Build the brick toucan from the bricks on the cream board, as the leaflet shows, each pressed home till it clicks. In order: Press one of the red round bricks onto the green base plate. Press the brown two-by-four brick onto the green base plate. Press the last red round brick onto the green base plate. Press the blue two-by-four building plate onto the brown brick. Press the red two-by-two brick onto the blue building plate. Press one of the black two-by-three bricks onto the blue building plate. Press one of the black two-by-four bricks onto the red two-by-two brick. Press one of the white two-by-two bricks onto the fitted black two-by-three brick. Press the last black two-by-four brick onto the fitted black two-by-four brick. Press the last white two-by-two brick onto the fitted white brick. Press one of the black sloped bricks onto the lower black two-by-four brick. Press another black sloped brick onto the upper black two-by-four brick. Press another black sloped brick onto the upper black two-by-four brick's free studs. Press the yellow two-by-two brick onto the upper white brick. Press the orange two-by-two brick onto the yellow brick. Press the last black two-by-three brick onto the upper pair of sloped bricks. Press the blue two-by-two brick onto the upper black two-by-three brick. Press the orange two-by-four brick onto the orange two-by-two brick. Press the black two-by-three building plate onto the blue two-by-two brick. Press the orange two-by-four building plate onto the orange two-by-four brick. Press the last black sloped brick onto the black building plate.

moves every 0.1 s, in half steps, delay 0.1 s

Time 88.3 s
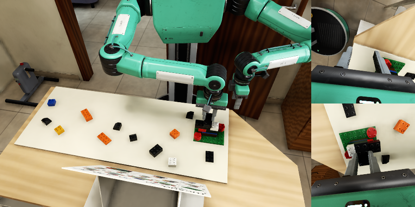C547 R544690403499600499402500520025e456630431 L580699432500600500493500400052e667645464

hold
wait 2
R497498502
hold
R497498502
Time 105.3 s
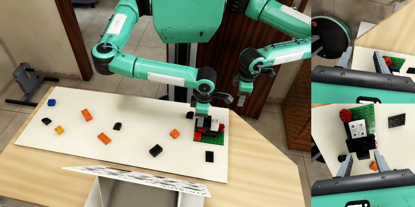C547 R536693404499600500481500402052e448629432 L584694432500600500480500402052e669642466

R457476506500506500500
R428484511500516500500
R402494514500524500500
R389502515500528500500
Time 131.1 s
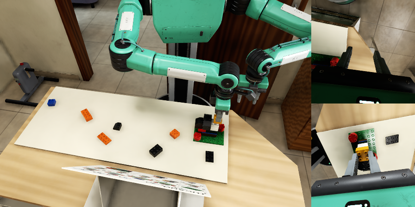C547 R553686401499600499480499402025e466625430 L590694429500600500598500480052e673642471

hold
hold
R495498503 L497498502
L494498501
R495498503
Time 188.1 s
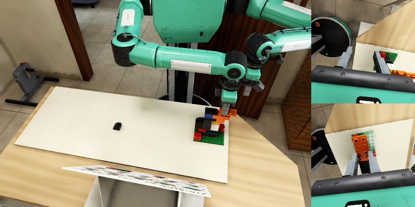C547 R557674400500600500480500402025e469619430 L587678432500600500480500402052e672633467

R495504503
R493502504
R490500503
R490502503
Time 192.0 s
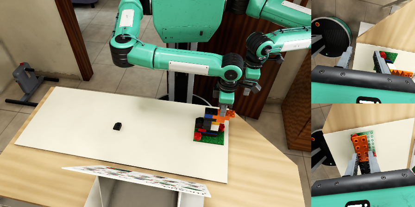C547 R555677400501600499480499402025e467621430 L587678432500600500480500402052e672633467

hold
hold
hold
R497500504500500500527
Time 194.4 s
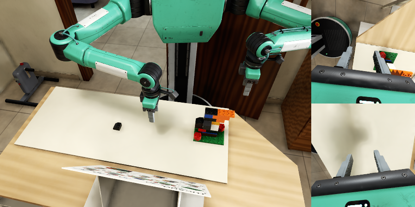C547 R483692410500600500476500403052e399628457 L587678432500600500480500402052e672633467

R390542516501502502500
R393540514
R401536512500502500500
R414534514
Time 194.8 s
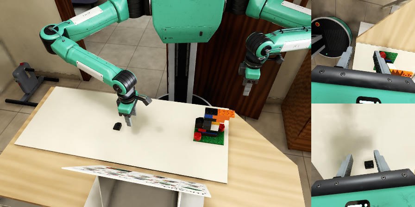C547 R458702413500600500475500403052e386630472 L586678432500600500480500402052e672633467

R437524510
R460514506
R481506504
hold
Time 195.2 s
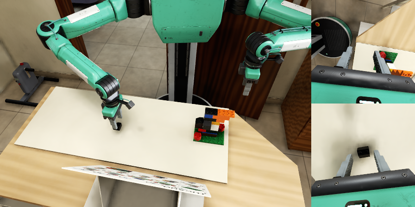C547 R446707415501600500475500403052e382631479 L586678432500600500480500402052e672633467

R501498502
hold
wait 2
R503498501
R504498503
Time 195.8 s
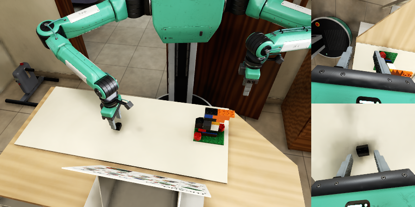C547 R446707415500600500475500403052e382631479 L586678432500600500480500402052e672633467

hold
R501498502
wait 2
R501504502
R501510502
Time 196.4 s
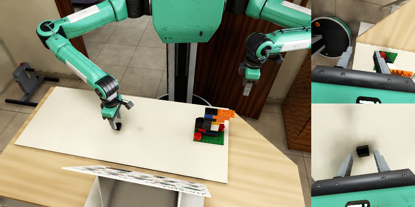C547 R446707415500600500475500403052e382631478 L586678432500600500480500402052e672633467

R501514502
R501512502498500501500
R501506502
hold
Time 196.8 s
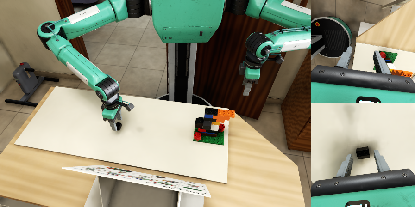C547 R447710415500600500475500403052e382632478 L586678432500600500480500402052e672633467

hold
R501498502500500500460
R499498503500500500460
R499498503500500500460
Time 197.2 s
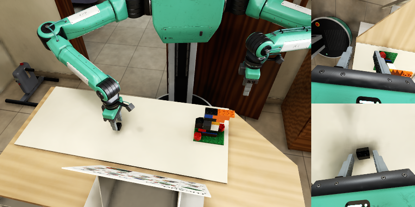C547 R447710415500600500475500403025e382632478 L586678432500600500480500402052e672633467

R501498502500500500475
hold
hold
hold
R505484502
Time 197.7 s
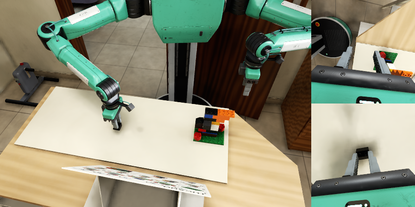C547 R447710415500600500475500403024e382632478 L586678432500600500480500402052e672633467

R516468500e507486487
R544454496e517482470
R572448494500498500500e533486449
R594446491
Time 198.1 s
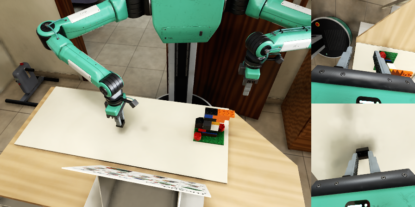C547 R456701414500600500475500403024e386629472 L586678432500600500480500402052e672633467

R606444488500498500500
R612446487
R613448489500498500500
R613450489e578478426
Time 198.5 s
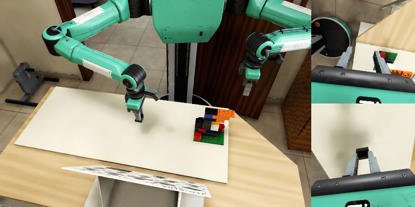C547 R480690411499600500476500403024e400626456 L587678432500600500480500402052e672633467

R613450489499496498500 Le499494498
R611450490
R611452490500498500500
R610454488500498500500
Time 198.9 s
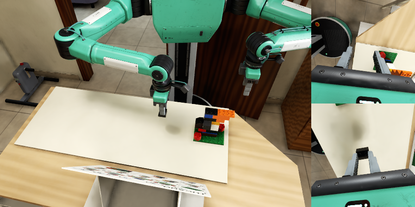C547 R505680408499600500478500402024e419620442 L587678432500600500480500402052e672632467

R612450487499496498500
R611454490
R611458490
R604468489
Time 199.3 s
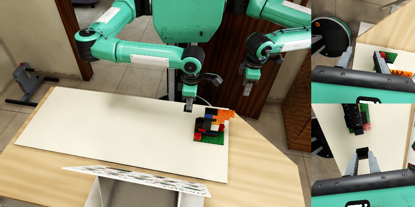C547 R530670405500600500480499402024e442615433 L587678432500600500480500402052e672632467

R591480490499498498500
R559500494
R527516499
R505514502
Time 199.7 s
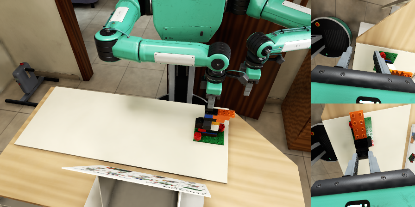C547 R545669403500600499481499402024e456615430 L587678432500600500480500402052e672632467

R499504503
hold
hold
hold
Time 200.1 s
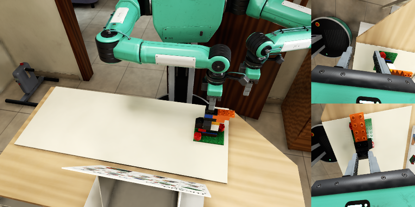C547 R545670403500600499481499402024e456616430 L587678432500600500480500402052e672632467

hold
R494500501
hold
R495498503
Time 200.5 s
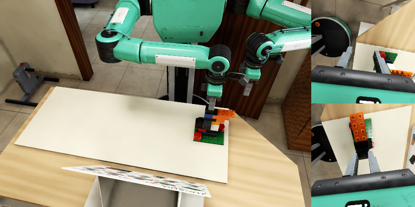C547 R544670403500600499481499402024e455616430 L587678432500600500480500402052e672632467

hold
hold
hold
R501500502501500502500
R503502501501502502500
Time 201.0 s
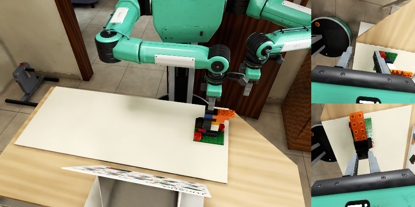C547 R544670403500600499481499402024e456616430 L587678432500600500480500402052e672632467

R499504503
R495504503
R496504500
R498506501
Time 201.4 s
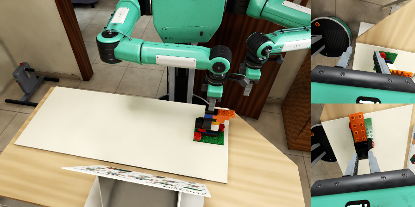C547 R545671403499600500480499402024e456616430 L587678432500600500480500402052e672632467

R498518501
R497532502
R495528503
hold
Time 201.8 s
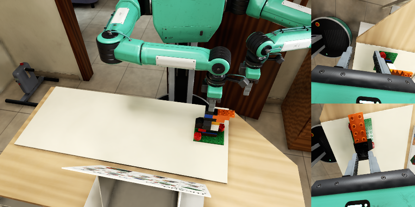C547 R544672403500600499480499402025e456617430 L587678432500600500480500402052e672632467

R498512501
R498502501
R498500501
hold
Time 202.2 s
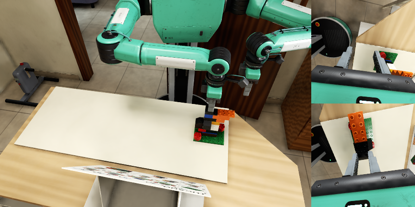C547 R544672403499600500480500402024e456617430 L587678432500600500480500402052e672632467

hold
hold
R498498501500500500528
hold
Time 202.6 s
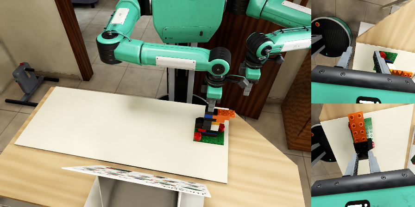C547 R544672403499600500480500402027e456617430 L587678432500600500480500402052e672632467

hold
R497498504
R496496505
R493486504
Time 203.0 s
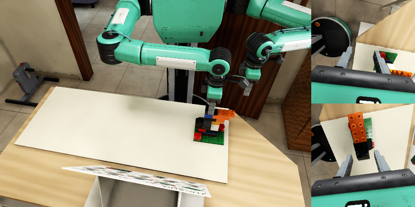C547 R545672403499600500480500402052e456617430 L587678432500600500480500402052e672632467

R488472507
R463460516
R438456528
R412454536
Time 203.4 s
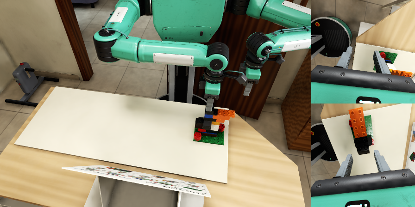C547 R539666405499600500480499402052e448613432 L587678432500600500480500402052e672632467

R399456541
R404462541
R419468536
R443478525
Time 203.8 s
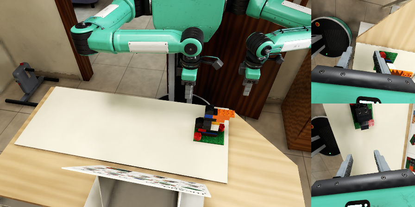C547 R521658412500600499480499402052e432610437 L586678432500600500480500402052e672632467

R463486516
R482492508
hold
R497500504
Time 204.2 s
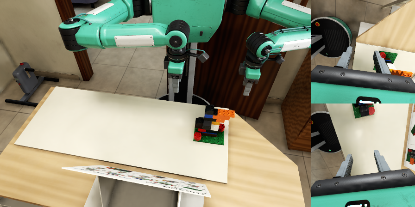C547 R512655416500600500480500402052e424609441 L587678432500600500480500402052e672632467

hold
hold
R499498503
hold
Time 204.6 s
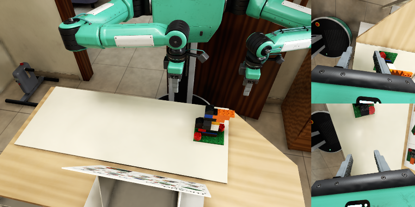C547 R512655416499600500480500402052e424609441 L587678432500600500480500402052e672632467

hold
hold
hold
hold
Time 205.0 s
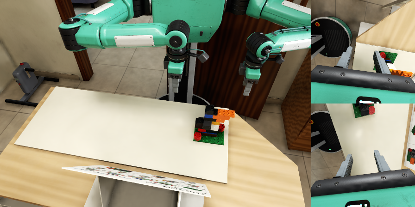C547 R512655416499600500480500402052e424609441 L587678432500600500480500402052e672632467

done
